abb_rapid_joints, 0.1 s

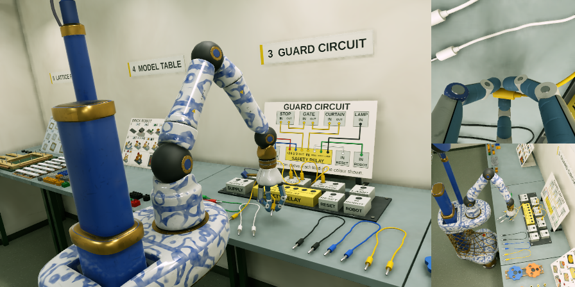R joints -8 33 -21 125 27 26 -17, 422 -68 794, 0 0 -100, 95 -31 0, 11, tips 0 -12 146, 11 2 144, -13 10 147. Torso joints 499. Base. Camera -553 -697 1322, 73 64 -24, 63 -77 -12
MoveAbsJ [-7.6,33.3,-21.0,125.2,26.8,25.7,-16.6], vmax, fine, tool0;
g_MoveTo 10.6;
Set_thumb [0.0,-12.5,145.6];
Set_index [10.5,2.4,143.9];
Set_middle [-13.2,10.1,147.0];
Set_torso [499.3];
Set_base [0.0,0.0,0.0];

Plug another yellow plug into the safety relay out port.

MoveAbsJ [-2.3,34.1,-17.0,129.8,28.7,19.7,-22.4], vmax, fine, tool0;
g_MoveTo 0.0;
Set_thumb [0.0,-6.2,142.7];
Set_index [3.6,1.7,140.8];
Set_middle [-1.4,0.6,140.3];
